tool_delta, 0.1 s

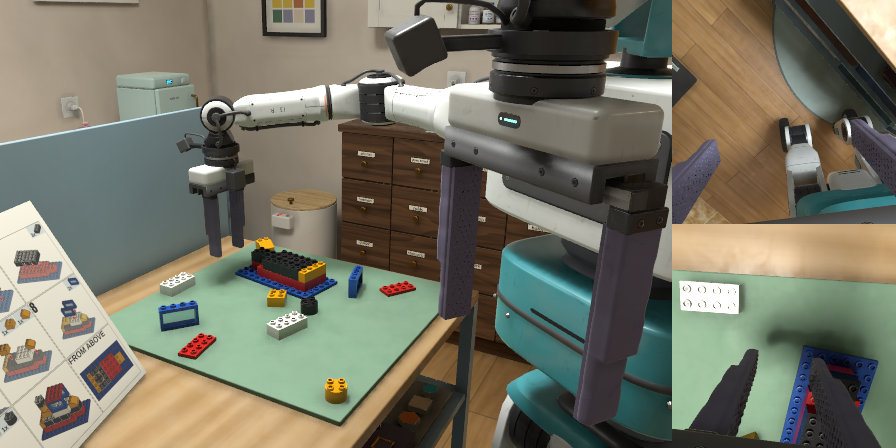R -214 432 1115, 0 100 0, 57 0 82, 51. L 121 209 359, 0 100 0, -42 0 91, 128. Base. Camera 1354, 0 33 94, 100 0 0

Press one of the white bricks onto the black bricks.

R524457505500500497527 L500500500 B500500500
